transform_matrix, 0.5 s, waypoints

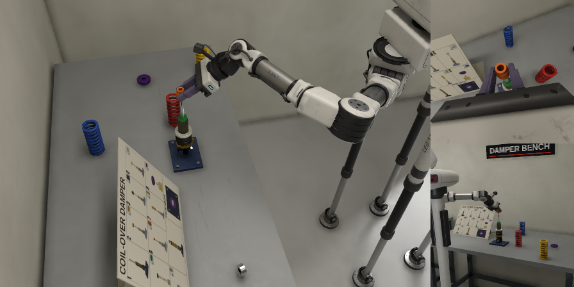R 846 -145 1060, 78 -18 -60, -23 -97 0, 28. Base. Camera 1057 861 1937, -20 -65 -73, -95 30 0
matrix: 0.584 -0.228 0.779 0.846 -0.137 -0.974 -0.182 -0.145 0.800 0.000 -0.600 1.060; gripper: 0.028
base: 0.000 0.000 0.000

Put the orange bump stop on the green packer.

matrix: 0.585 -0.227 0.779 0.846 -0.137 -0.974 -0.181 -0.144 0.800 0.000 -0.601 0.999; gripper: 0.017
